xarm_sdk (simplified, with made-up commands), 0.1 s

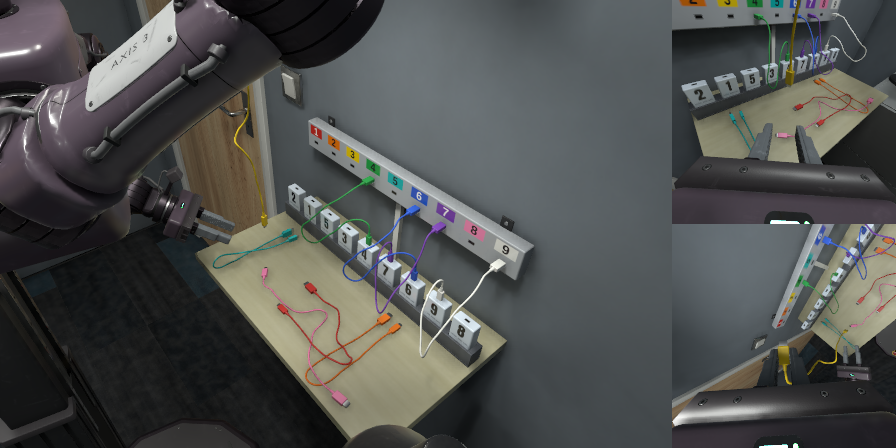R 420 63 536, 44 46 -77, -52 -57 -63, 15. L 299 150 128, 78 -40 -48, -46 -89 0, 32. Base. Camera 154 -658 796, 35 69 -63, 89 -46 0
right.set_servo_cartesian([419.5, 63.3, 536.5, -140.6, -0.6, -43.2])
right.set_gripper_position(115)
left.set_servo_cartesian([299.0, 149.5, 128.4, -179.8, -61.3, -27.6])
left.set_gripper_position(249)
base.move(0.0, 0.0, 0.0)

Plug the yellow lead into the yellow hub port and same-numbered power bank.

right.set_servo_cartesian([419.6, 63.3, 536.1, -140.8, -0.1, -43.2])
right.set_gripper_position(1)
left.set_servo_cartesian([328.7, 135.0, 153.4, -181.3, -56.8, -30.1])
